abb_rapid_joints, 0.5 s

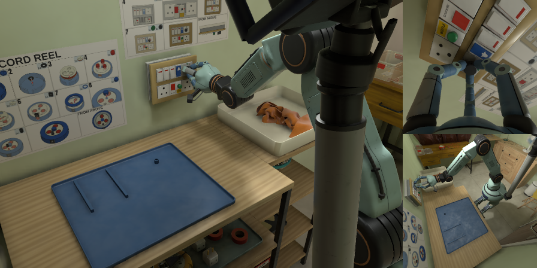R joints 11 22 102 -14 -44 12, 709 -93 239, 100 -2 -5, 5 0 100, 18, tips 0 -16 146, 15 9 146, -15 8 145. Torso joints 149. Base. Camera -199 530 663, 68 -51 -53, -59 -81 1
MoveAbsJ [10.6,21.6,102.5,-13.8,-43.6,11.7], vmax, fine, tool0;
g_MoveTo 17.6;
Set_thumb [0.0,-16.0,145.8];
Set_index [15.1,8.5,145.9];
Set_middle [-14.8,8.4,144.8];
Set_torso [149.3];
Set_base [0.0,0.0,0.0];

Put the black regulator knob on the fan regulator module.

MoveAbsJ [10.3,22.8,100.3,-13.6,-42.6,11.7], vmax, fine, tool0;
g_MoveTo 2.4;
Set_thumb [1.0,9.5,130.8];
Set_index [-16.2,-8.9,123.3];
Set_middle [13.1,-7.2,124.5];
Set_base [-0.1,0.0,0.0];
